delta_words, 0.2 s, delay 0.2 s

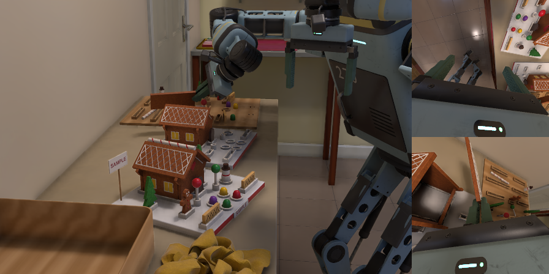R -33 379 1419, -68 64 37, -13 -59 80, 6. L 224 236 956, 0 100 0, -85 0 52, 110. Base. Camera 501, 0 34 94, 100 1 0

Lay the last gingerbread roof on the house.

R right 40 up 14 near 62 tipaway 10 cw 21 close 6 L right 0 tipaway 0
